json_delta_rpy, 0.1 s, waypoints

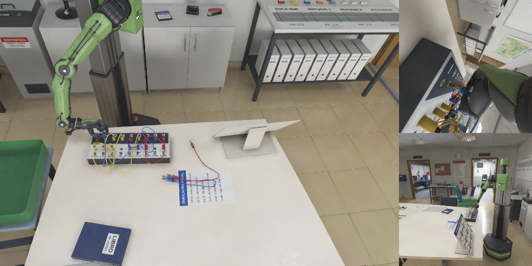R 80 -460 109, 90 -33 -30, 31 94 -10, 3, tips 19 34 107, 18 59 108, 7 44 66, -11 42 58. Base. Camera 720 -1297 1358, -9 63 -77, 97 25 8

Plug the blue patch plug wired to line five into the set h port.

{"arm": {"position": {"x": -0.2, "y": -0.5, "z": -5.3}, "rotation": {"roll": -0.2, "pitch": 0.7, "yaw": -1.0}, "grip": 0.00, "thumb": {"thumb_x": 0.0, "thumb_y": 3.2, "thumb_z": -1.2}, "index": {"index_x": 0.3, "index_y": -3.3, "index_z": -1.7}, "middle": {"middle_x": 0.0, "middle_y": 0.0, "middle_z": -0.7}, "ring": {"ring_x": 0.0, "ring_y": 0.0, "ring_z": -0.9}}, "base": {"forward": -0.3, "left": 0.0, "turn_left": 0.0}}
